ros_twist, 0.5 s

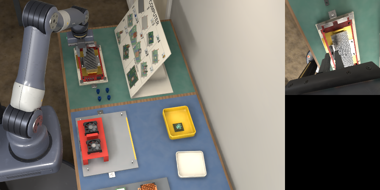R 309 411 893, 0 0 -100, 100 0 0, 16. Base. Camera 236 -845 2269, 17 57 -80, 98 -21 6

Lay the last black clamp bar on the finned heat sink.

twist: {linear: {x: 0.033, y: 0.203, z: 0.004}, angular: {x: 0.00, y: 0.00, z: 0.00}}
gripper: {position: 0.016}
cmd_vel: {linear: {x: 0.000, y: 0.000}, angular: {z: 0.000}}
